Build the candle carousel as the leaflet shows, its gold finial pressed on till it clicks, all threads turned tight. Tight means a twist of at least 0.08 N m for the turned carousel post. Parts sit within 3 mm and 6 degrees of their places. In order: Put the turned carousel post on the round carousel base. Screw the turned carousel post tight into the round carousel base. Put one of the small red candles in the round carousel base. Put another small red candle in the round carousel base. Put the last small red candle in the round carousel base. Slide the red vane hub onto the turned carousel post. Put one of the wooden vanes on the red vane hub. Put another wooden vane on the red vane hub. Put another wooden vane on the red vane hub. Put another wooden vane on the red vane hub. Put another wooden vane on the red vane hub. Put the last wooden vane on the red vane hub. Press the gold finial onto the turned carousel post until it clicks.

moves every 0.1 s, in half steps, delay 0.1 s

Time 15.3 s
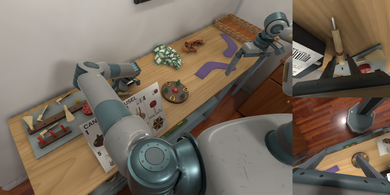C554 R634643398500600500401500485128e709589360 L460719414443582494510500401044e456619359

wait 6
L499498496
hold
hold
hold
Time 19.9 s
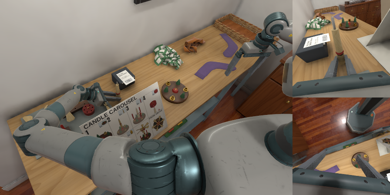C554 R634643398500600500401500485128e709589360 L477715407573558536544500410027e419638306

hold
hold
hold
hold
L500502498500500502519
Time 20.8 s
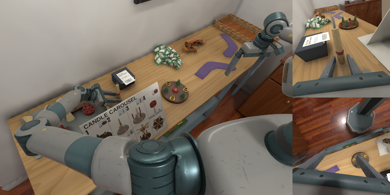C554 R634643398500600500401500485128e709590360 L477716407573558536544500410046e420639306

L478478485
L464454479
L459430476
L462402481
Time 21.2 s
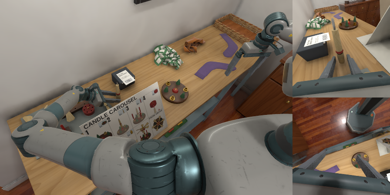C554 R634643398500600500401500485128e709589360 L475714405573558536544500410046e418637304

L472378484
L480360487e467426475
L483352488e469424474
L485352490496498499504e473424476
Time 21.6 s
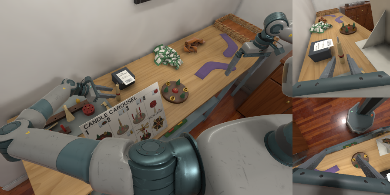C554 R634643398500600500401500485128e709589360 L469697403573558536544500410046e412627299

L487354490488492498500
L493378495474478499500
L500418498454460498500
L508456503438444498500
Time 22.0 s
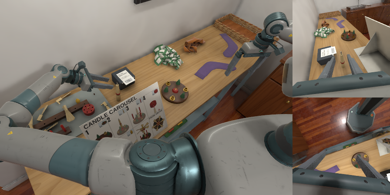C554 R634643398500600500401500485128e709590360 L467674402571560536548495413050e408614295

L513482506428434497500
L515492508426430496500
L515498506426426498500
L514498504427422500500
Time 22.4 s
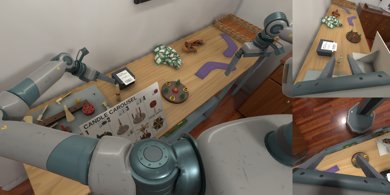C554 R634643398500600500401500485128e709590360 L468669403561572534572467439050e408608298

L514498504431416503500
L513498506435412503500e518466561
L515498506439410506500e522462565
L513496506442408509500
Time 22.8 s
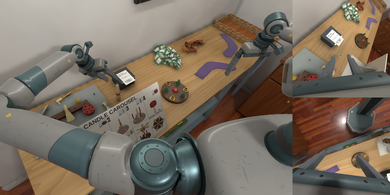C554 R634643398500600500401500485128e709589360 L471669404547584527588454491050e410603306

L514496504446406511500
L514496504450404512500
L512496504456402514500
L512496504459400517500
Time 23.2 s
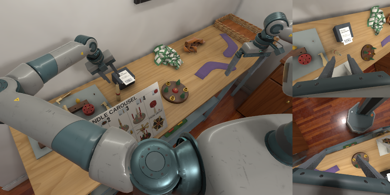C554 R634643398500600500401500485128e709589360 L473669405531593519580464548050e414597316

Re496502503 L511494506463400519500e544468578
L513496506467398522500e551468583
L514500504469398522500e556470582
L512512502473408523500
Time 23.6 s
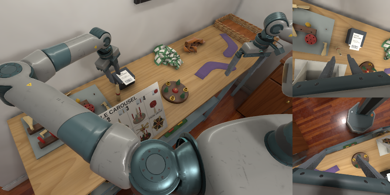C554 R634643398500600500401500485128e709589360 L475669406513599510544485589050e420592327

L508534499482434516500
L504544499489460511500
L501536496
L501520496
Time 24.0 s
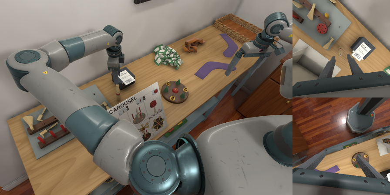C554 R634643398500600500401500485128e709590360 L476673406501600501505499600050e427591337

hold
hold
hold
Re498492502 L498518498e501504508
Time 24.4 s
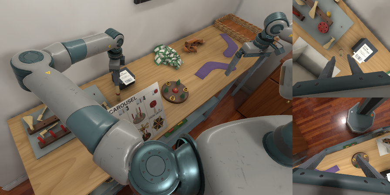C554 R634643398500600500401500485128e709590360 L476675406500600500502500600050e427592338

L496538497
L496568497
L496590497
L498606498
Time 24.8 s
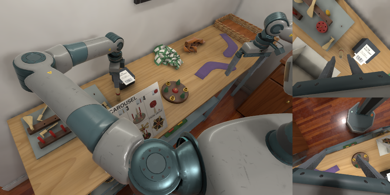C554 R634643398500600500401500485128e709589360 L476682406500600500502500600050e428594338

L500608498
L500600498
L500586498e516540514
L500570498e515532512
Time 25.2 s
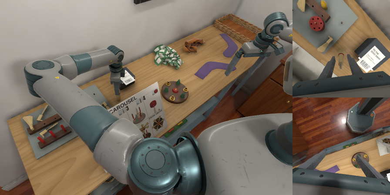C554 R634643398500600500401500485128e709589360 L476699406500600500502500600050e429603340

L500554498e513528510
L500534498
hold
hold
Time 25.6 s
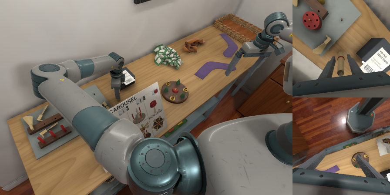C554 R634643398500600500401500485128e709589360 L476708406500600500502500600050e431607341

L500498498502500500471
hold
hold
L500498498
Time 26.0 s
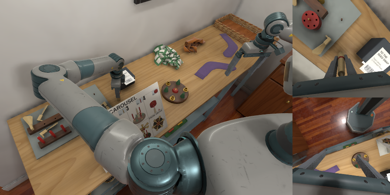C554 R634643398500600500401500485128e709589360 L476708406500600500502500600027e431608341

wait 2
L500476498
L500452498
L500414498
L502386498
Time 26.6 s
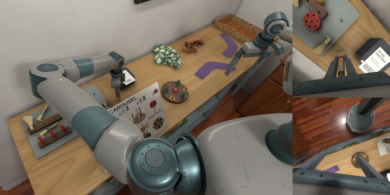C554 R634643398500600500401500485128e709589360 L476704406500600501502499600027e430606340

L520366505
L547362512498500500500e517432524
L589394526e548446553
L626432539e580466583
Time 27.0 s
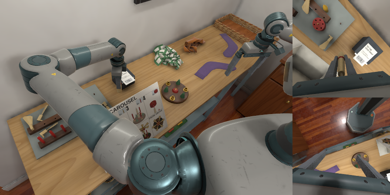C554 R634643398500600500401500485128e709589360 L480684408500600501502499600027e429598340

L653470546e600490596
L663486550e616500600
L667494548e623506595
L668496544502498498500e626506587
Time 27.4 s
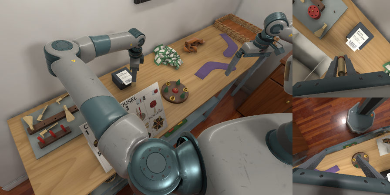C554 R634643398500600500401500485128e709589360 L503679415500600499502501600027e443593353

L668498538
L671498533
L672498525
L673498517
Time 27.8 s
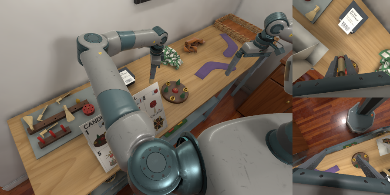C554 R634643398500600500401500485128e709589360 L530678421500600500501500600027e463594366

L674498513
L670500510502498500500
L654508508
L628520507
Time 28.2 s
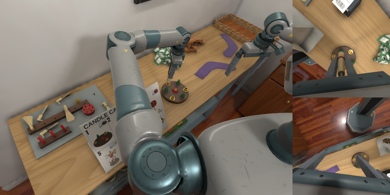C554 R634643398500600500401500485128e709589360 L557679424500600500500500600027e486596374

L586542503
L546562502
L516572498
L502568498
